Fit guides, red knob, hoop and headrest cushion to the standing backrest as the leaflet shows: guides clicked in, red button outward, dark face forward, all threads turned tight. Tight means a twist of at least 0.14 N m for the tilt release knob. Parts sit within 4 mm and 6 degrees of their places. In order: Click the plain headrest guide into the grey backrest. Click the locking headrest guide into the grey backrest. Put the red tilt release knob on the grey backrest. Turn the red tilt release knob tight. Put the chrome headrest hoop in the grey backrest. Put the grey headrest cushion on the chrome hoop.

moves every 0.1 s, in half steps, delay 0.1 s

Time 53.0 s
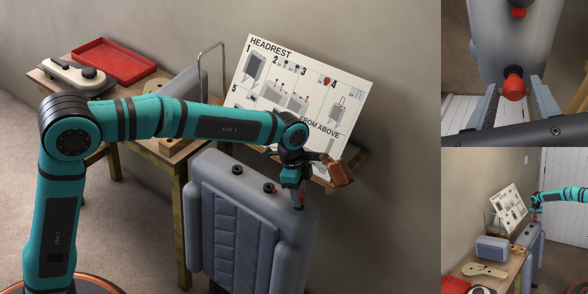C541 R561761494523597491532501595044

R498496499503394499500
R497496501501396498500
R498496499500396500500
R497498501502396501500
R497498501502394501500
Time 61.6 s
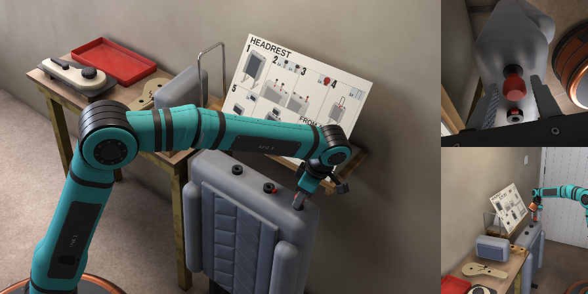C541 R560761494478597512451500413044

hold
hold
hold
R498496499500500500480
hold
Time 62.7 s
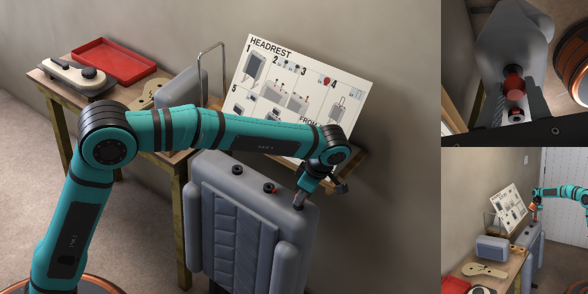C541 R560761494479597513446500416029

R497498501500616500500
R497498501501630498500
R498498499501630498500
R498498499500626500500
R498498499500622500500
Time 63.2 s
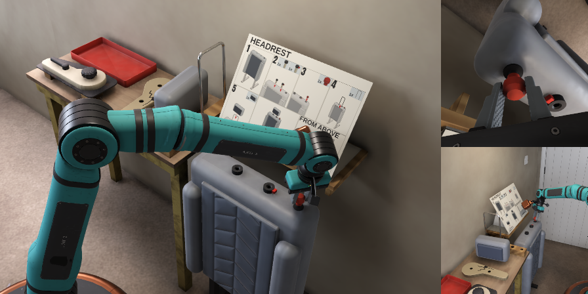C541 R560761494497597524401500486029

R498498499500616500500
R498498499500612500500
R496498499500608500500
R496498500498608499500
R496498500500606500500
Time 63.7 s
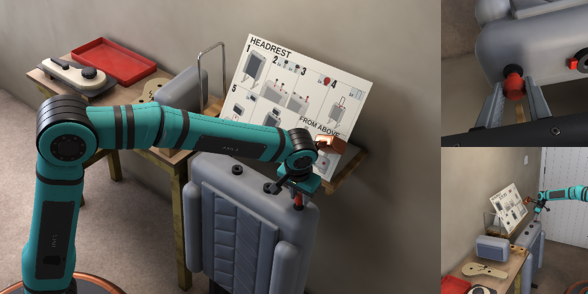C541 R561761494517597518428500570029

R496498500500604500500
R496498499500604500500
R496498499500604500500
R496498500500606500500
R496498500500608500500
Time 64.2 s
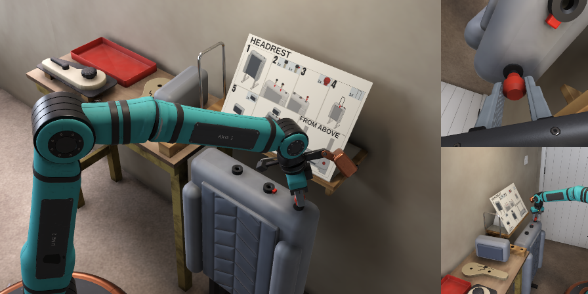C541 R561761494525597499503500600029

R496498500498612499500
R496498500498616499500
R496498500500622500500
R496498500500628500500
R496498500501622498500
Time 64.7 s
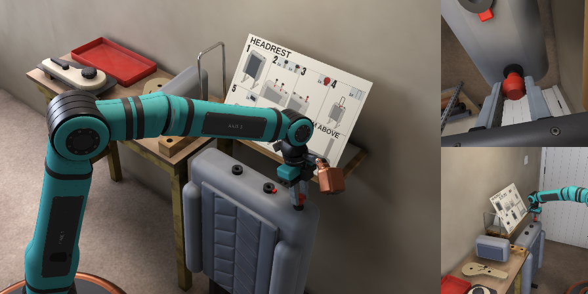C541 R561761493515597480579501561029

R495498502499602497500
R495498502499570497500
R497498503500538500500
R497498503500514500500
hold
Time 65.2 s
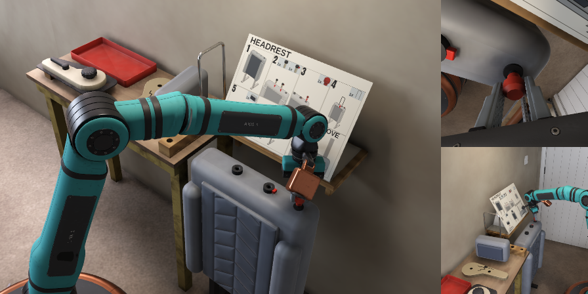C541 R560761493499597474600500495029

hold
R497498503500500500515
hold
hold
hold
